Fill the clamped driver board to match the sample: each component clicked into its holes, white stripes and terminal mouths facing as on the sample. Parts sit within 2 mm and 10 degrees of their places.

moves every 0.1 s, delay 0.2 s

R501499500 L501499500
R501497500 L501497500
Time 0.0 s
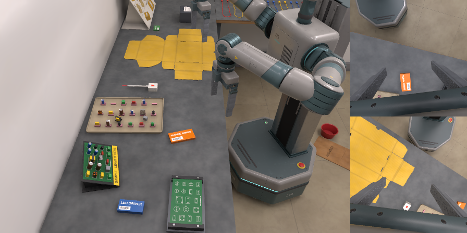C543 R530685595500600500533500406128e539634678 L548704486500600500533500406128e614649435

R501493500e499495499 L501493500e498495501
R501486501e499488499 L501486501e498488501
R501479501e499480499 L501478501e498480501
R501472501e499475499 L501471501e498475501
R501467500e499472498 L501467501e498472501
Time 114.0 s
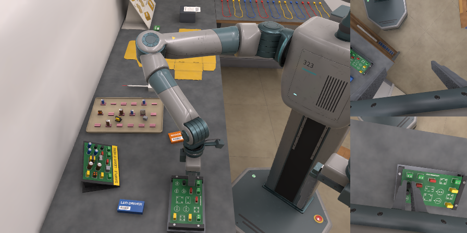C543 R517739416500600500495500400012e481640487 L588661335500600500573500432128e671606320

hold
R501500501
R501501501500499500500
R501503501
R500504501
hold
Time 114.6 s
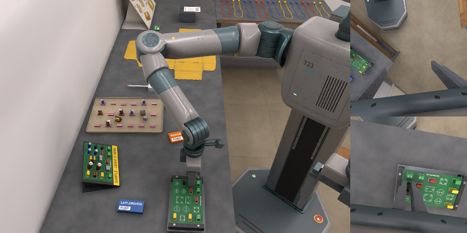C543 R517739416500600500495500400012e481640487 L588661335500600500573500432128e671606320

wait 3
R501502501
R501505501
R501508501
R501510501
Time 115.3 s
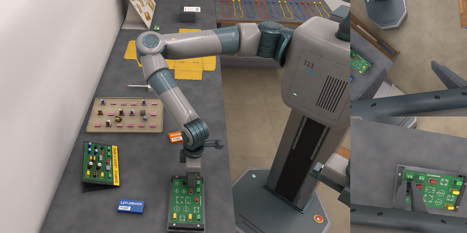C543 R517740416500600500496500400012e481640487 L588661335500600500573500432128e671606320

hold
R501508502
R501503502
R501498502
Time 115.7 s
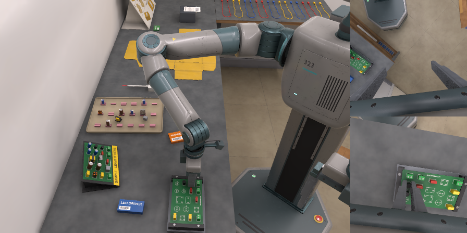C543 R517741416500600500496500400012e481641486 L589661335500600500573500432128e671606320

R501497502
hold
hold
R501497501500500500510
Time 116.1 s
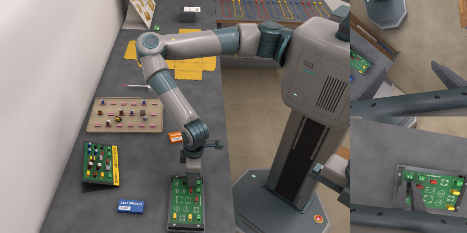C543 R517741416500600500496500400012e481641487 L588662335500600500573500432128e671606320

R501497501500500500506
R500496501
R500490501
R500481500
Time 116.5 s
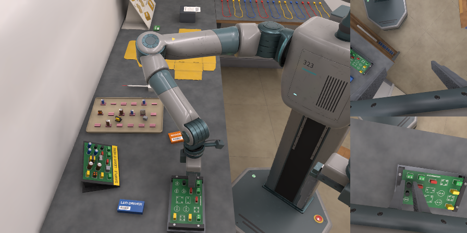C543 R517740417500600500496500400018e481641487 L588661335500600500573500432128e671606320

R501468500
R500458503500502500512e500474507
R493450515500509500500
R485450530500517500500
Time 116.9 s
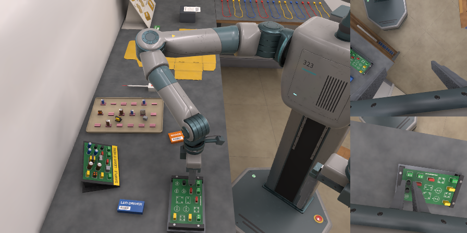C543 R517734416500600500496500400018e481638488 L588661335500600500573500432128e671606320

R474464548500528500500
R468482562500536500500
R463496570501541500500e504505581
R462502573501543500500e509508584
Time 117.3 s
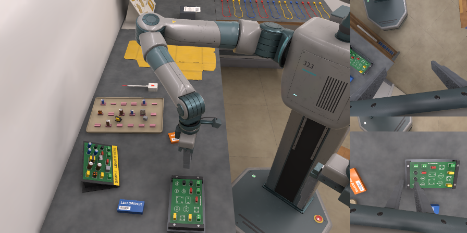C543 R512719426500600499475499403030e480629500 L588661335500600500573500432128e671606320

R462502572501544500500e515509582
R462502572501544500500e520512583
R463502572501543500500e525515580
R462502573501543500500e529516575
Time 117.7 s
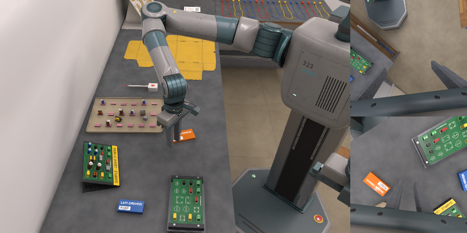C543 R501719447500600499437499422030e483631528 L588661335500600500573500432128e671606320

R462502573501543500500
R462503572501543500500
R462503572501543501500
R463503571501543501500
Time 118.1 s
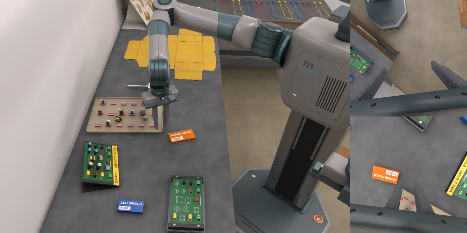C543 R486721474500600500405500468030e492637554 L588661335500600500573500432128e671606320

R465508568501541501500
R468516562501537501500
R475529549501529501500
R482537534500520501500
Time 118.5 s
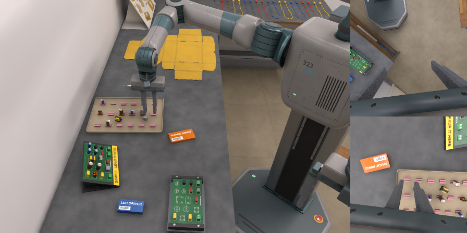C543 R474723496500600500401500515030e505643573 L588661335500600500573500432128e671606320

R491538519500511501500
R496532509500505501500
R499520503
R501510501
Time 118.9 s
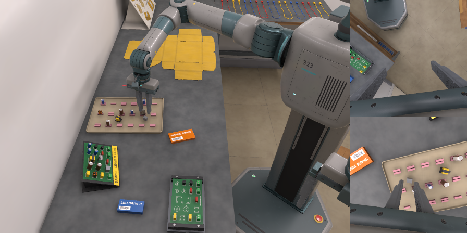C543 R468734508500600500407500538030e510644579 L588661335500600500573500432128e671606320

hold
hold
hold
hold
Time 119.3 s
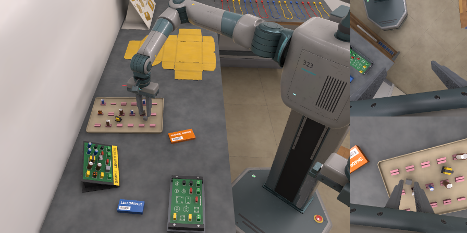C543 R468738508500600500408500538030e509644578 L588661335500600500573500432128e671606320

hold
hold
R501498499
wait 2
R501507500500502500500
R501514500500503500500
R502519500500503499500
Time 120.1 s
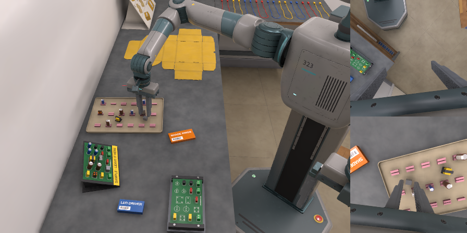C543 R468738508500600500408500538030e509644578 L588661335500600500573500432128e671606320

R501517500500502500500
R502511500
R501505500500500500470
R502500500500500500500
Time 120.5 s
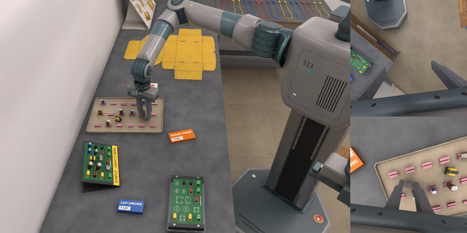C543 R468744508500600500409500541030e508644576 L588661335500600500573500432128e671606320

hold
hold
R501497500
R501489500
R501478500
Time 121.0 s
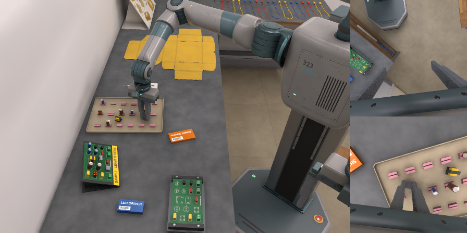C543 R468745508500600500409500541018e507644576 L588661335500600500573500432128e671606320

R501463499e508502508
R503452496500498500500e508502507
R509447482500492500500e499500499
R517449466500484500500
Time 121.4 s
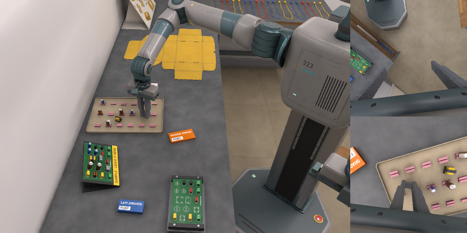C543 R468740508500600500409500541018e509644577 L588661335500600500573500432128e671606320

R525464448501475500500
R530479437501470500500
R533491430500467499500
R534495429500466499500e461483442
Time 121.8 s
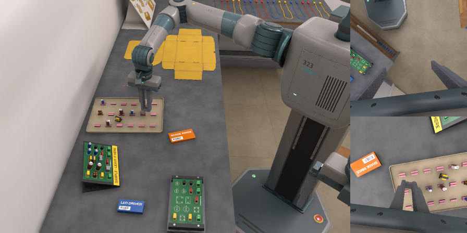C543 R472724499500600500404500527018e507644576 L588661335500600500573500432128e671606320

R534496428499466499500e462481437
R535496428499466500500e464480431
R535497428499466500500
R535497428499466500500
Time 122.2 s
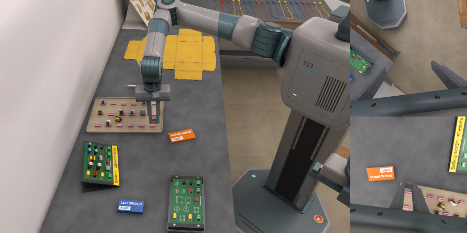C543 R482722476500600501401500490018e494638558 L588661335500600500573500432128e671606320

R535497428499466500500
R534497428499466500500e481488416
R534497428500466500500e485489416
R534497428500465500500e491489414
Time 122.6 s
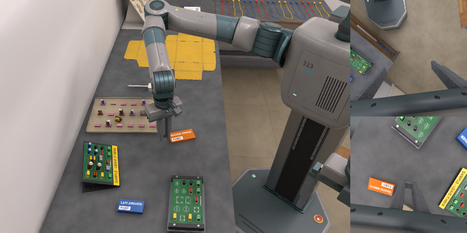C543 R491721455500600501410500457018e484633534 L588661335500600500573500432128e671606320

R535497428499466499500e497493415
R535498428499466499500
R534497428499466500500
R534498429499466500500
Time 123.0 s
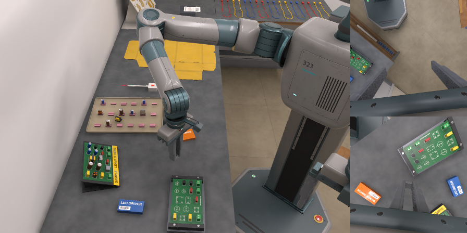C543 R504721428500600501437501422018e480629506 L588661335500600500573500432128e671606320

R532504434499468500500
R529512440499471500500e516508434
R523523454499477500500
R516531467499484500500
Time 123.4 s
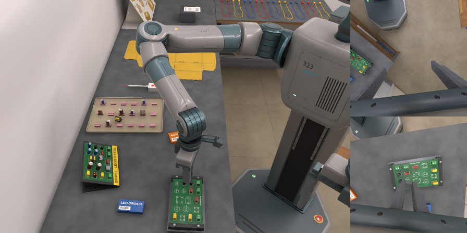C543 R514720404500600501471501404018e483629480 L588661335500600500573500432128e671606320

R509536481499491500500
R505536490499495500500
R502531497
R501523499
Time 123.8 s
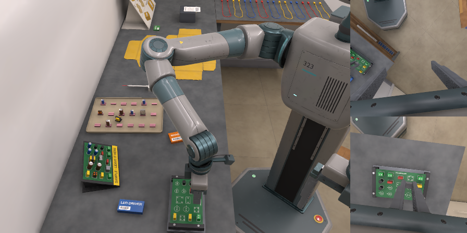C543 R520728392500600501492501400018e487634464 L588661335500600500573500432128e671606320

R500514501
R500506501
hold
hold
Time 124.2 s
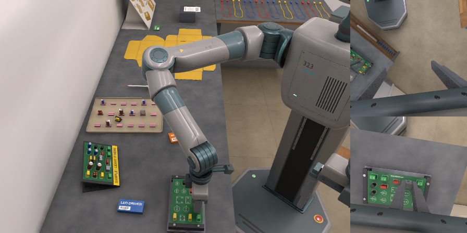C543 R521738390500600500495500400018e488640462 L588661335500600500573500432128e671606320

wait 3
R500500502
R500500503
hold
R500499502
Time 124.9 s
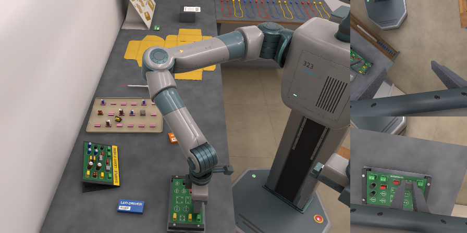C543 R521739390500600500495500400018e488641462 L588661335500600500573500432128e671606320

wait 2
R500500500500498500500
R500501500499497500500
R501503501
R501504501
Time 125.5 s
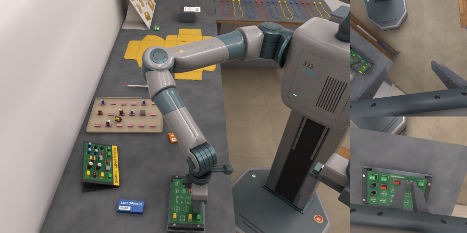C543 R521739390500600500495500400018e488641463 L588661335500600500573500432128e671606320

hold
R500501501
hold
hold
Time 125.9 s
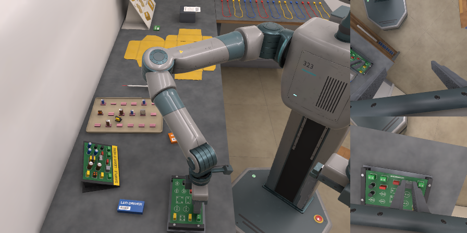C543 R521740390500600500497500400018e488642463 L588661335500600500573500432128e671606320

R500502501
R500505501
R500507501
R500509501
R500510501
R500509501
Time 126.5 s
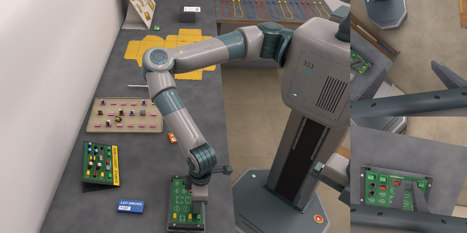C543 R521741390500600499497499400018e488642463 L589661335500600500573500432128e671606320

R500503501
R500499501
R500497501
hold
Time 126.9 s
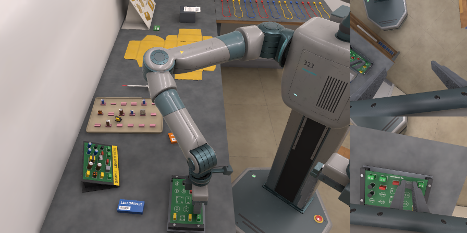C543 R521741390500600500497500400018e488642463 L589661335500600500573500432128e671606320

hold
hold
hold
hold
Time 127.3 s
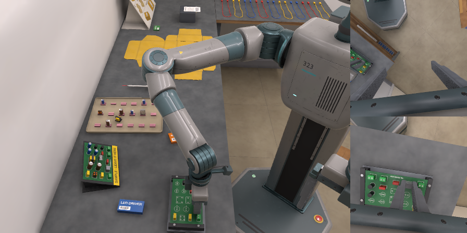C543 R521741390500600500497500400018e488642463 L588662335500600500573500432128e671606320

R500497501500500500510
R500497501500500500505
hold
hold
R501495501
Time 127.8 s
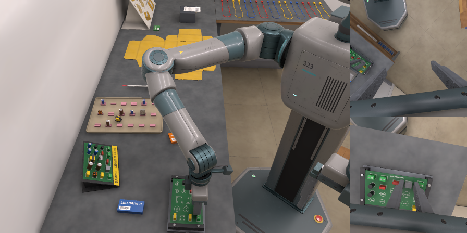C543 R521740390500600500497500400025e488642463 L588661335500600500573500432128e671606320

R501487501
R501474501
R500461501e500474502
R494452509500502500506e497471511
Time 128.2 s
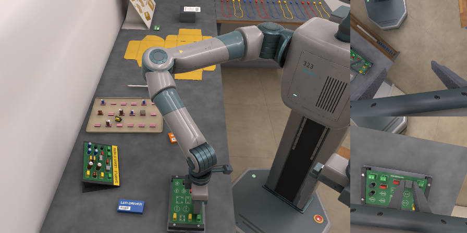C543 R521739390500600500497500400023e488641463 L588661335500600500573500432128e671606320

R483448521500507500500e492468528
R470457538500512500500
R457474552500518500500
R450489562501521500500
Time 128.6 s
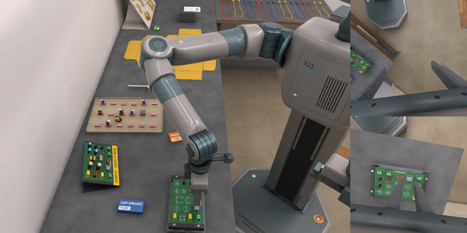C543 R519725392500600499495499400029e486632467 L588661335500600500573500432128e671606320

R446498566501522500500e487502574
R446501566501523500500e491503574
R446501566500523500500e496503573
R446501565500523500500e500505571
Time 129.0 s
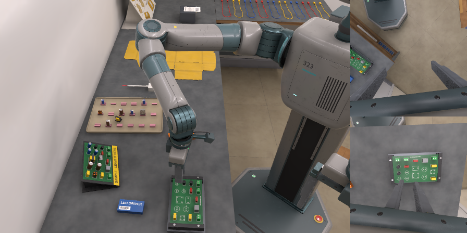C543 R504719410500600499474499404029e481629490 L588661335500600500573500432128e671606320

R446502566501522500500e504506569
R446501565501522500500e507507565
R446501565501523500500e509508559
R447501566501523500500e511510555
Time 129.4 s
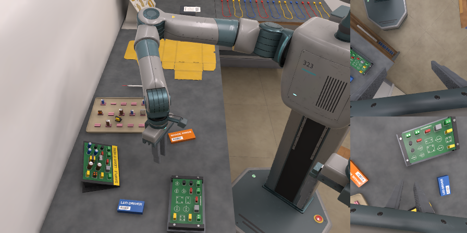C543 R486720432500600499450499414029e481630515 L588661335500600500573500432128e671606320

R447501566501523501500e513508551
R447502566501523501500
R446501565500523501500
R446500565500523501500
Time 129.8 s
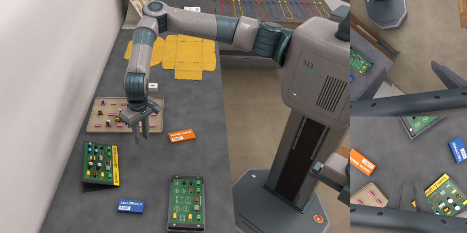C543 R470720450501600500431500427029e484633535 L588661335500600500573500432128e671606320

R446500565500523501500
R446501565501522501500
R446501565501522501500e508503516
R447501566501523501500
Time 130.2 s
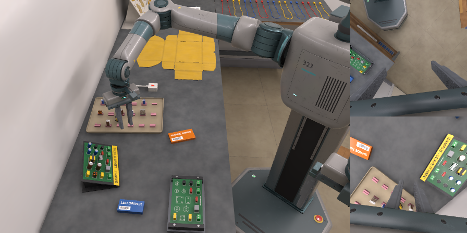C543 R450721474500600499413500451029e489636549 L588661335500600500573500432128e671606320

R447500565501523501500
R448503564501522501500
R450509561501521501500
R457519551501518501500
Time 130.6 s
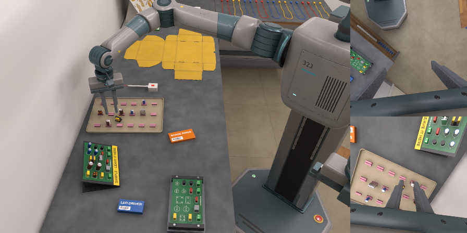C543 R434722493501600499404500471029e492638555 L588661335500600500573500432128e671606320

R467532538501514501500
R479538524501509501500
R489538512e492510482
R496528505
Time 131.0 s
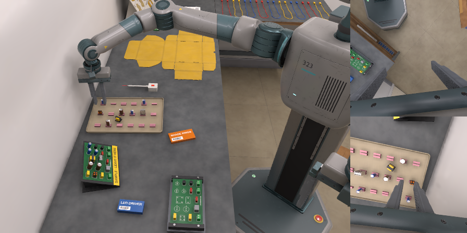C543 R417727514501600500400501496029e491640552 L588661335500600500573500432128e671606320

hold
R501505500
R501500500500500501500
hold
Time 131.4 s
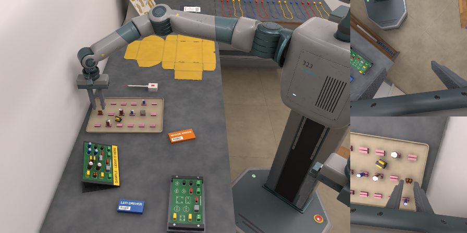C543 R414738517501600500400501500029e489643548 L588661335500600500573500432128e671606320

hold
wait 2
R502498499
R503497499
hold
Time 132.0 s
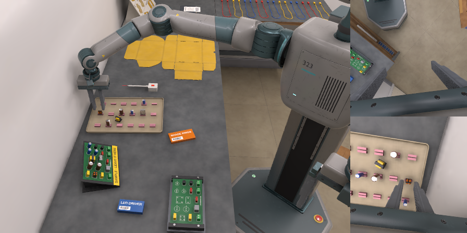C543 R414739517500600500400500500029e489643548 L588661335500600500573500432128e671606320

hold
hold
hold
R501506499
R501512499499500500500
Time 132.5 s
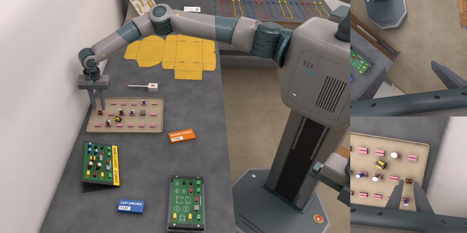C543 R414738517500600500400500500029e489643548 L588661335500600500573500432128e671606320

R501517499
R501515500
R502510500
R502504500500499501471
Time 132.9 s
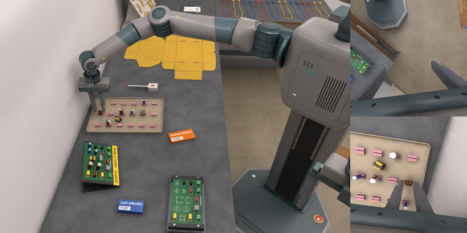C543 R414742517500600500400500500029e489644547 L588661335500600500573500432128e671606320

hold
R501498500500500500500
hold
R501497500
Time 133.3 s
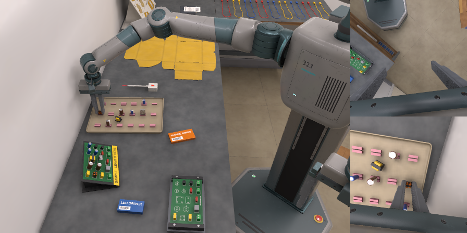C543 R414744517500600500400500499017e488645546 L588661335500600500573500432128e671606320

R501488500
R502476499
R503459498
R506448495500498500500
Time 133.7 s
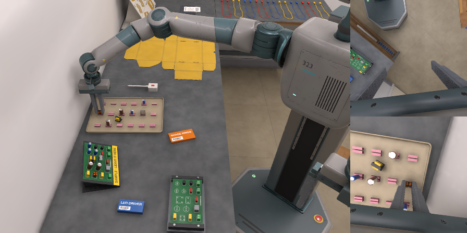C543 R414743517500600500400500500017e488645546 L588661335500600500573500432128e671606320

R515445481500494500500
R526451465500488500500
R537467449501483500500e502488503
R544481439501480500500e499490497
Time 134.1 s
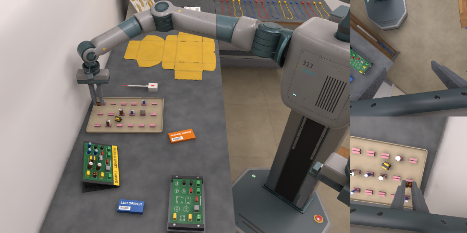C543 R416728513500600499400500496017e491640551 L588661335500600500573500432128e671606320

R548492435500479499500e495491489
R550497433499478499500
R550498433499478499500
R550498432500478499500
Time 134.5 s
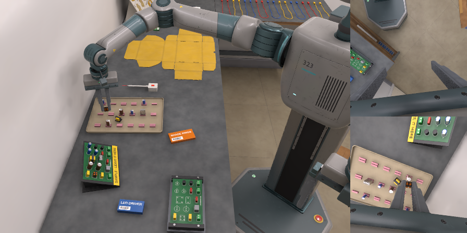C543 R430721494499600500403499475017e491637552 L588661335500600500573500432128e671606320

R550498432500478499500
R550498431500478499500
R550498432499478499500e485493457
R550498432499478499500e486490454
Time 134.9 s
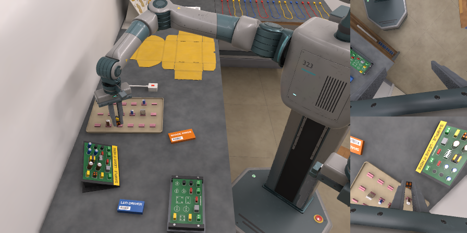C543 R444721475499600500411500454017e488635545 L588661335500600500573500432128e671606320

R550498433499478499500
R550498432499478500500
R550498432500478500500
R550498433500478500500e491495436
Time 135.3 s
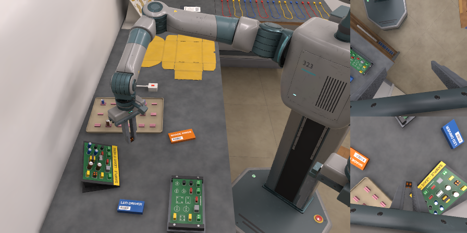C543 R459721452500600500426500433017e484633532 L588661335500600500573500432128e671606320

R549498433500478499500e494495434
R549497433499478499500e498493432
R549498433499478500500
R549497433499478500500
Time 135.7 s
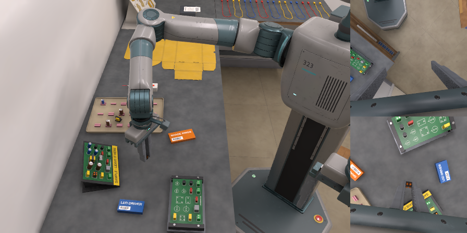C543 R477720427500600501447501415017e480631512 L588661335500600500573500432128e671606320

R549497433499478500500
R549499433499478500500
R547504437499479500500e516504428
R543511442499481500500
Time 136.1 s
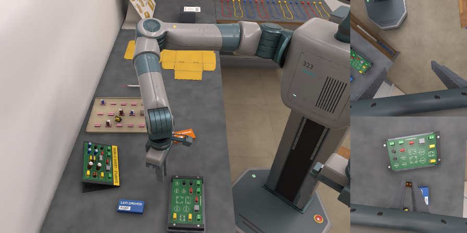C543 R493720405500600500470500405017e481629489 L588661335500600500573500432128e671606320

R534522454499485500500
R525532467499489500500
R515537481499493500500
R508537490
